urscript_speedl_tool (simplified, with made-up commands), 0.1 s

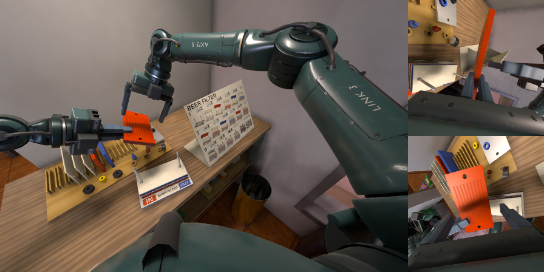R -193 244 373, -46 86 -21, 79 50 35, 104. L -234 267 312, 64 50 58, 47 -85 22, 11. Base. Camera 503, 0 67 74, 100 0 0

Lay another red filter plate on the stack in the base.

right: speedl(in_tool([0.000, 0.000, 0.000, 0.00, 0.00, 0.00]), a=5)
right: rq_move(14)
left: speedl(in_tool([0.000, 0.000, 0.000, 0.00, 0.00, 0.00]), a=5)
left: rq_move(240)
set_base([0.000, 0.000, 0.00])
